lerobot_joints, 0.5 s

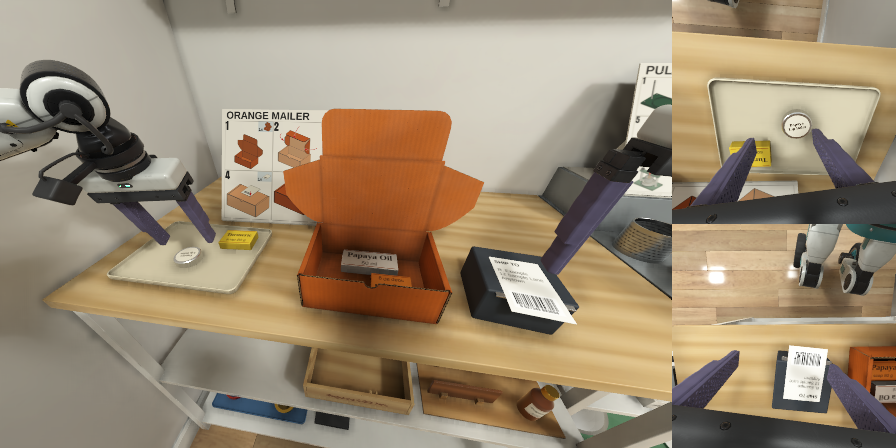R joints 132 46 -104 96 -59 104 -129, 422 -237 161, 0 0 -100, 0 100 0, 128. L joints 142 82 -119 116 -86 97 -127, 407 419 77, 26 8 -96, -35 94 -1, 81. Torso joints 204. Base. Head 17 34. Camera 155 26 351, 79 24 -57, 29 -96 0
{"right_j1.pos": 132.1, "right_j2.pos": 45.8, "right_j3.pos": -104.0, "right_j4.pos": 96.0, "right_j5.pos": -59.2, "right_j6.pos": 103.5, "right_j7.pos": -129.5, "right_grip.pos": 100, "left_j1.pos": 141.9, "left_j2.pos": 81.7, "left_j3.pos": -118.7, "left_j4.pos": 116.0, "left_j5.pos": -86.0, "left_j6.pos": 97.4, "left_j7.pos": -126.8, "left_grip.pos": 63, "t1.pos": 204.1, "forward.pos": 0.0, "left.pos": 0.0, "turn_left.pos": 0.0, "pan.pos": 17.1, "tilt.pos": 34.4}

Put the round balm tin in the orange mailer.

{"right_j1.pos": 132.1, "right_j2.pos": 45.7, "right_j3.pos": -104.0, "right_j4.pos": 96.0, "right_j5.pos": -59.2, "right_j6.pos": 103.5, "right_j7.pos": -129.4, "right_grip.pos": 100, "left_j1.pos": 141.3, "left_j2.pos": 84.9, "left_j3.pos": -118.6, "left_j4.pos": 115.0, "left_j5.pos": -89.0, "left_j6.pos": 98.8, "left_j7.pos": -130.1, "left_grip.pos": 63, "t1.pos": 204.2, "forward.pos": 0.0, "left.pos": 0.0, "turn_left.pos": 0.0, "pan.pos": 17.1, "tilt.pos": 34.4}
